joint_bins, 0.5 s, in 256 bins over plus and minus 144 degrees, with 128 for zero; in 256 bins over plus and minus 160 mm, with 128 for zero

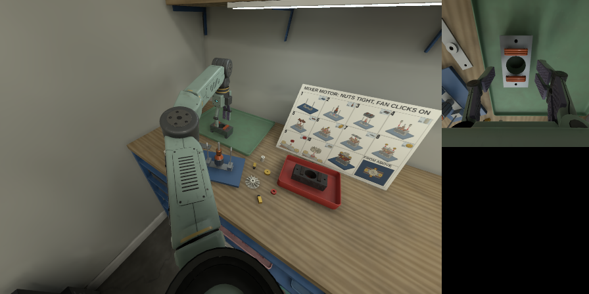R joints -27 105 91 46 79 100 -78, 896 34 945, 0 0 -100, 84 -54 0, 74. Torso joints 614. Base. Head 3 42. Camera 239 4 1350, 74 4 -67, 5 -100 0

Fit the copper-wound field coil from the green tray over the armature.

127 126 129 131 129 126 127 157 128 128 128 128 128 128
